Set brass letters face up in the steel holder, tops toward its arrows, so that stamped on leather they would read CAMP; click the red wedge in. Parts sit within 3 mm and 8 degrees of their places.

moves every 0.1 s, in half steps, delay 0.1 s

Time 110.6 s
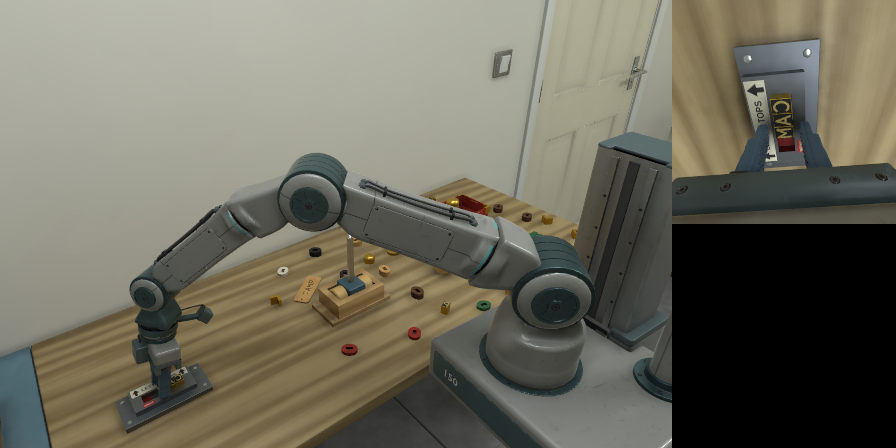C530 R410685417486598490558500418034e491578415

R501488499
R503470500
R516454504500504500500
R535454513500508500500
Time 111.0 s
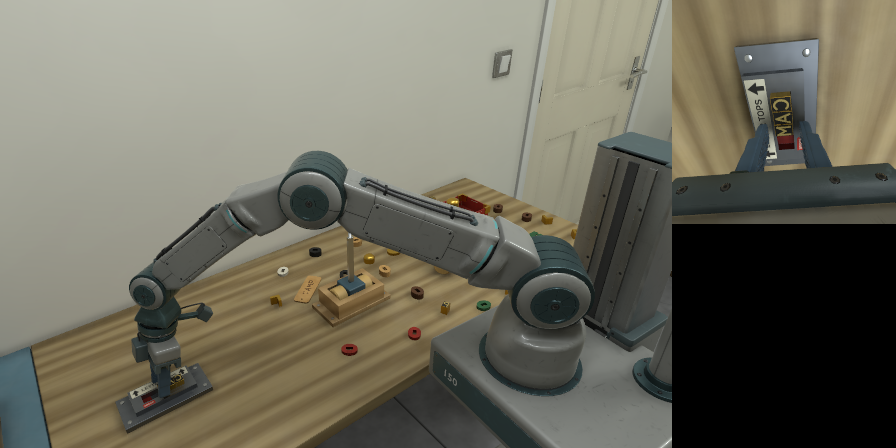C530 R410683416486598490558500418034e492576414

R560458525501512499500
R581466535501518496500
R595472541501522496500
R603478543501524496500
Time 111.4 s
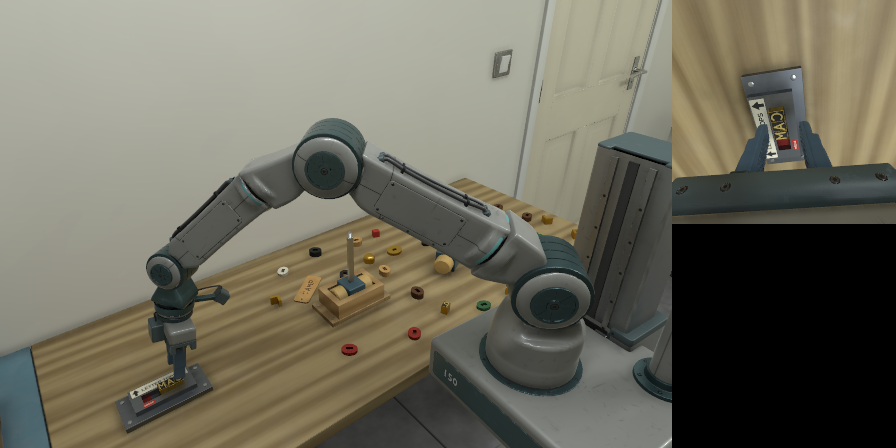C530 R421674421486599492551500414034e499563415

R606484543501522496500
R606490543501524496500
R608494545501524496500
R608498545501524496500
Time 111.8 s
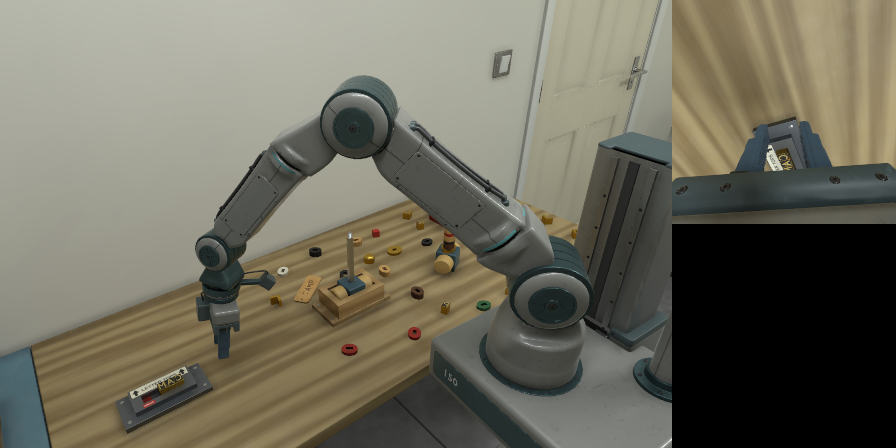C530 R442670430487599495536500407034e510549418

R608500545501524496500
R606504543500524494500
R606504543500524494500
R608506545501524496500
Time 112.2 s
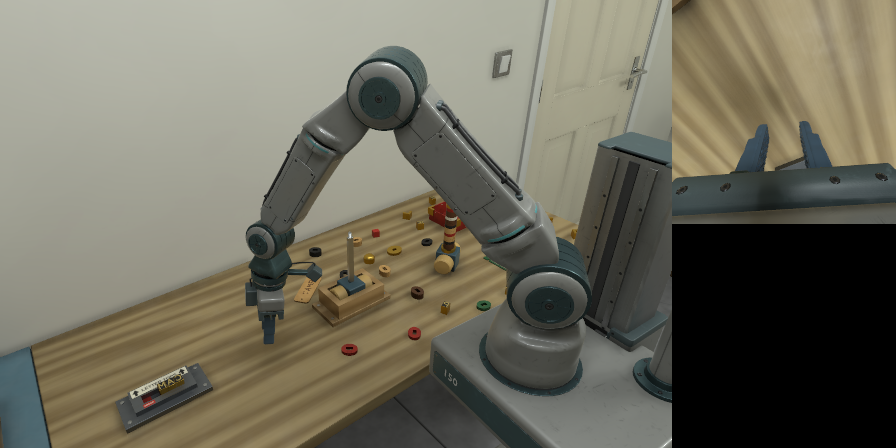C530 R461670437488599498521500402034e519541421

R608504545501524496500
R608504545500524494500
R608504545500524494500
R606506543499524496500
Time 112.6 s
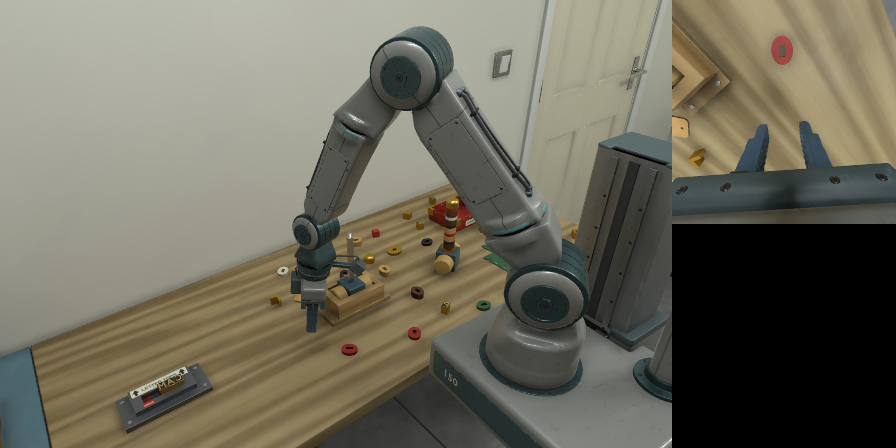C530 R486671447491600500502500400034e528536425

R606506543500524497500
R608506545501524496500
R609506543500524494500
R608506545499524496500
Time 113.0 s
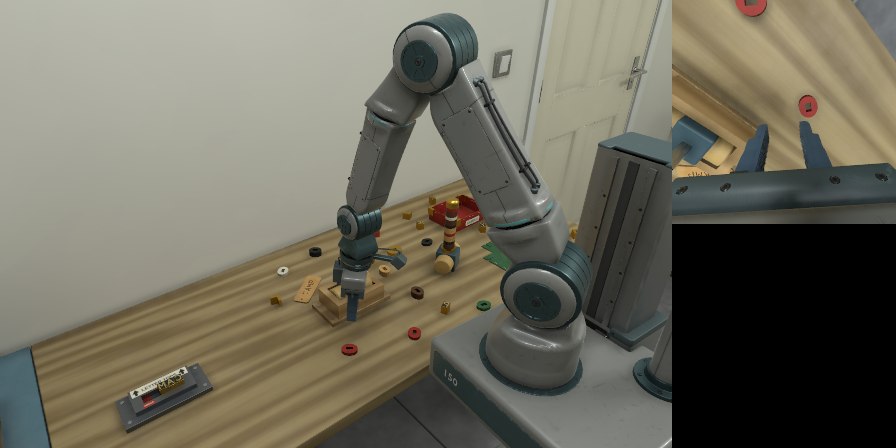C530 R508672456493600501485500401034e537532432

R608508545499524496500
R608510545499526496500
R608510542499526496500
R609510543499524496500
